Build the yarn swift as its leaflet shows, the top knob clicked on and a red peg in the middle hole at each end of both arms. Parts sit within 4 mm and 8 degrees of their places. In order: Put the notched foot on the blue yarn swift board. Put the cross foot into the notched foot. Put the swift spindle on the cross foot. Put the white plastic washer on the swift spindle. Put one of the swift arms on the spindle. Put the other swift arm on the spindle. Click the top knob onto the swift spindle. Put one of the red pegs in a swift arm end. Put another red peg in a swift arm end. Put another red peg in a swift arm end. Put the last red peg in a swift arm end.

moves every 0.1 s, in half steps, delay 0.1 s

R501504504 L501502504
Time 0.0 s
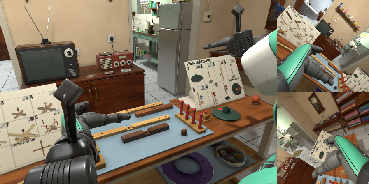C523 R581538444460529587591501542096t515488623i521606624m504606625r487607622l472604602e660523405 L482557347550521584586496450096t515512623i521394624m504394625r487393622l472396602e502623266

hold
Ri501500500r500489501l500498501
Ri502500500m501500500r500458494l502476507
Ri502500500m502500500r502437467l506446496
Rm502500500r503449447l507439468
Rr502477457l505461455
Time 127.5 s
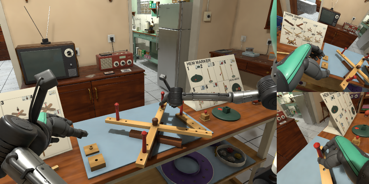C523 R535615466453570554574498567007t515531624i516560626m507545563r490543556l478542551e614569398 L462571350548561563580499440048t515485624i521422625m504422625r488421622l473419609e525569267

Rm500501504r500499502
Rt499499500m500499507r500498506l501498505
Rm500499504r500499504l501499504
Ri500500499m500498505r500499507l501498504
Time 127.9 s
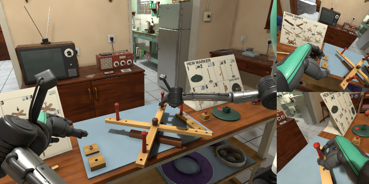C523 R535615466453570554574498567013t515528624i515566626m507544568r490541560l478540554e614569398 L462571350548561563580499440048t515485624i521422625m504422625r488421622l473419609e525569267

Rm500499504r500499505l500499504
Rr500499503l500500504
Rm499500502r500500502
Rm499501502
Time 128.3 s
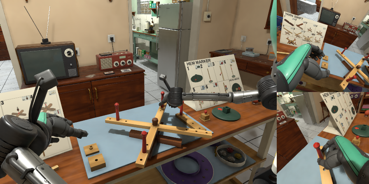C523 R535615466453570554574498567011t515528624i515566625m507543573r490540565l478539559e614569398 L462571350548561563580499440048t515485624i521422625m504422625r488421622l473419609e525569267

R498502501t500498500i500502500
R503492498
R509480491
R517464486
R530456484i499500500e559504500
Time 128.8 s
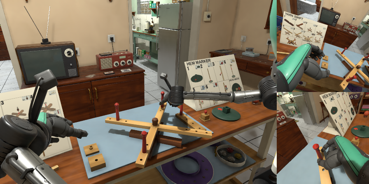C523 R536613465453570554574499567015t515526624i516567625m506544574r490540566l478539559e616570398 L462571351548561563580499440048t515485624i521422625m504422625r488421622l473419609e525569267

R554468493e578500503
R576488507e596494503
R596502518497498500500
R603512520
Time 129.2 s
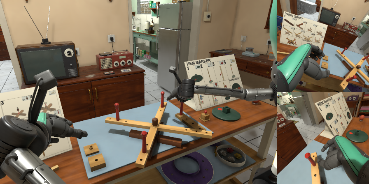C523 R547605464453570554574498567015t515526624i515568625m506544574r490540566l478539559e629570398 L462571350548561563580499440048t515485624i521422625m504422625r488421622l473419609e525570267

R590528519
R568544516499498498500
R534564513
R505574511500500500500e507500493
